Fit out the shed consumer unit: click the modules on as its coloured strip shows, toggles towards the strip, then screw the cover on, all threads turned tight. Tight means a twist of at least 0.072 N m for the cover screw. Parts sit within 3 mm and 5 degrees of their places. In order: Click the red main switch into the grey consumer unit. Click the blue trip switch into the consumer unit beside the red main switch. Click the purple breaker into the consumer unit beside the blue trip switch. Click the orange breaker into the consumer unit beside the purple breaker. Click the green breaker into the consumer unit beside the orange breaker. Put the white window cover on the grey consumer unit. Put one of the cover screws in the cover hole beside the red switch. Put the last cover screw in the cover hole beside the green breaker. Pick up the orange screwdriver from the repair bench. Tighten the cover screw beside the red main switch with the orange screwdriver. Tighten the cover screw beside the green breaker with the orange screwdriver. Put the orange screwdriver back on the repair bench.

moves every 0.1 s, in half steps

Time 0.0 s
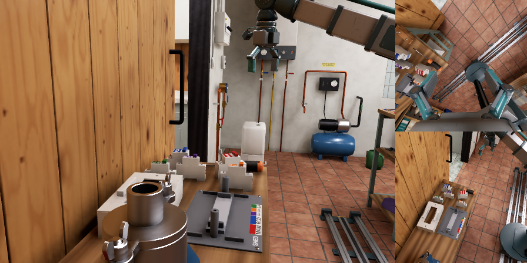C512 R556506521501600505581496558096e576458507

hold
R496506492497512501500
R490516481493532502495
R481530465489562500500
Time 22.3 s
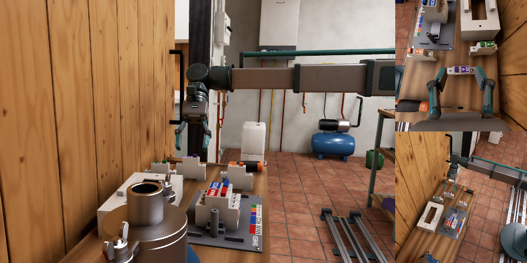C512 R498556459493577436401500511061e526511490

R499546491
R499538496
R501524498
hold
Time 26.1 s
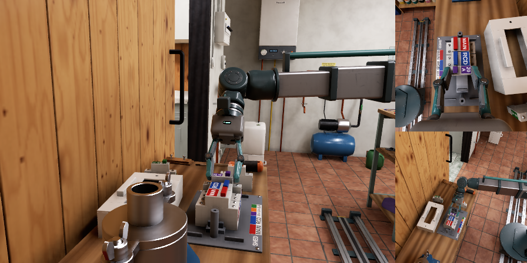C512 R516558410488577437402501520043e548513446

R500528500
R500526500
R501526498
R499532497
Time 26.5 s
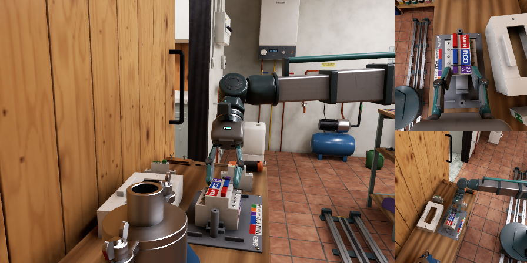C512 R516561410488576436402500520043e548516447

R499532497
R499530497
R499522497
R500512500
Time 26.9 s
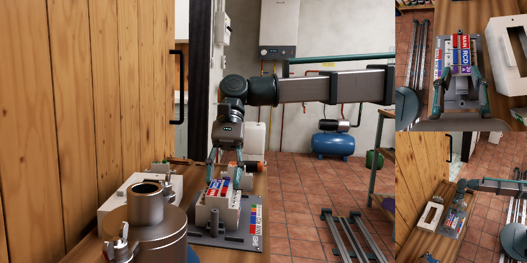C512 R516561410487575435402500519043e548517447

R500504500
R500496500
R500494500
hold
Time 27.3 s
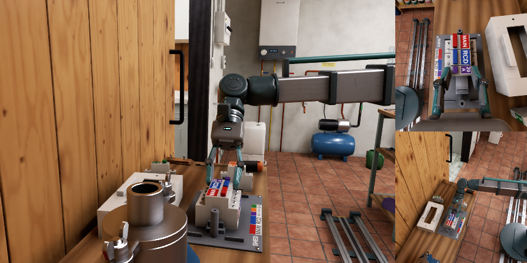C512 R516561410488576436402500519043e548516447

R500494500505502498500
hold
R500494500503502499500
hold
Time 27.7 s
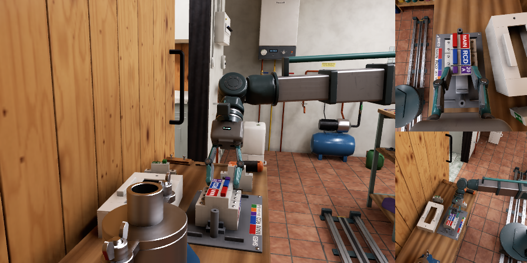C512 R516561410488577437402501519043e548515446

R500498500500500500500
hold
hold
hold
R500500500
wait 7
R500500500500500500514
hold
hold
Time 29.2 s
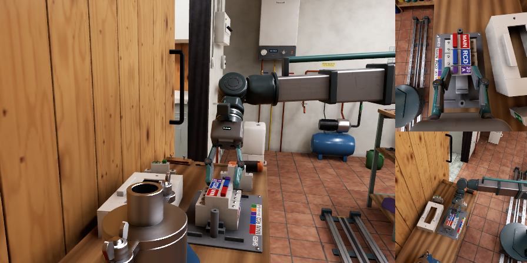C512 R516561410488577437402501519049e547515446

hold
hold
hold
R500498500
R501480503
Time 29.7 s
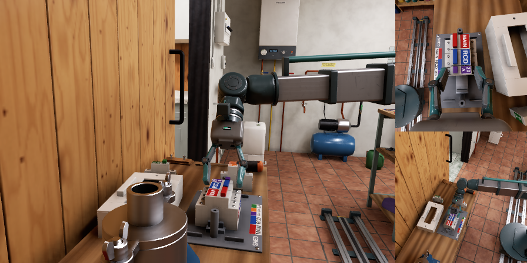C512 R516561410488577437402501519057e547515446

R503460510
R514452539
R526456571503498499500
R536472602504498499500
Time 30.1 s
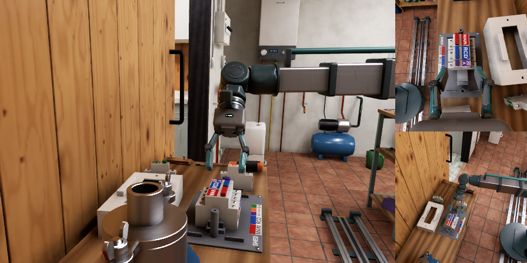C512 R518554417489577438402501519057e549510450

R543486617504496499503
R543496622504496499500
R543498617504496499500
R535500598504496499500
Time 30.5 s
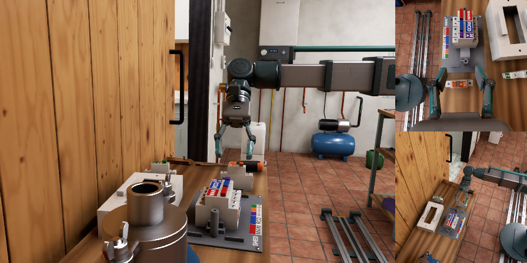C512 R525553436490579439401500517060e554507465

R527500573504498499500
R516500544
R509500522
hold
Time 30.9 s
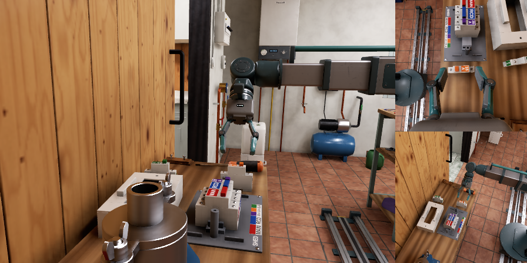C512 R527553443490580440401500516060e557507473

hold
hold
hold
R498522495
R498542489
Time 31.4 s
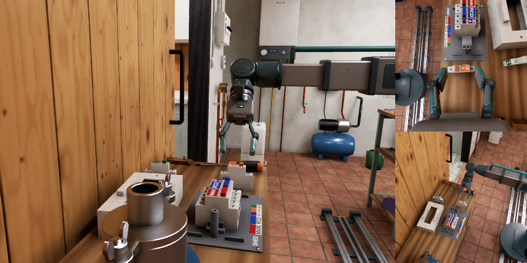C512 R527554443490580440401500516060e557507473

R498558489500498500500
R499556491
R499540496
hold
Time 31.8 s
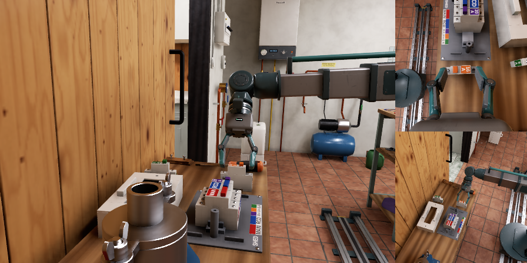C512 R527562442491580440401500515060e557514471

hold
R500502500500500500473
hold
hold
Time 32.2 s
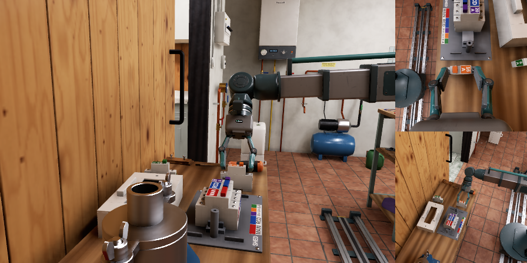C512 R527563442491580440401500515051e557515471

hold
hold
hold
hold
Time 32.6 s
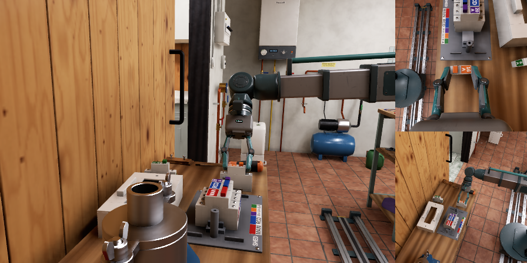C512 R527563442491580440401500515043e557515471

hold
R501476498
R496450492
R486422467500502500500
